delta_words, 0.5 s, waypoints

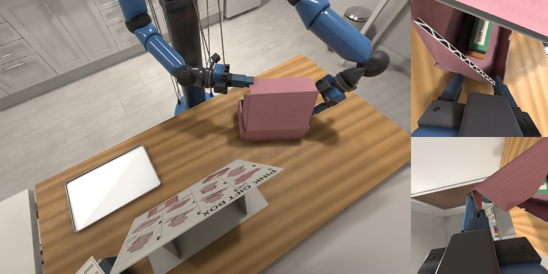R 120 480 474, 98 -1 -19, 1 100 2, 4. L 350 605 459, -55 84 -2, -9 -4 100, 66. Base. Camera 692, -6 87 48, 100 6 0

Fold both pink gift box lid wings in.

R down 18 away 11 tipnear 3 ccw 2 close 4 L left 2 down 8 near 1 tipnear 2 open 2 B500500500
